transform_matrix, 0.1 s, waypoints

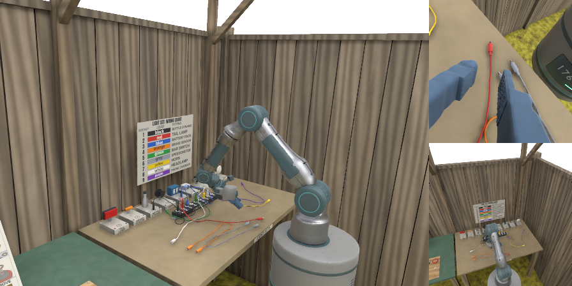R 405 -114 938, -59 -45 -67, -59 81 -2, 34. Base. Camera -215 1284 1619, 47 -85 -23, -87 -50 5
matrix: -0.552 -0.591 -0.588 0.405 -0.387 0.806 -0.447 -0.114 0.738 -0.019 -0.674 0.938; gripper: 0.034
base: 0.000 0.000 0.000

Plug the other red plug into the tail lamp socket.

matrix: -0.364 -0.675 -0.641 0.363 -0.384 0.736 -0.557 -0.162 0.848 0.043 -0.528 0.928
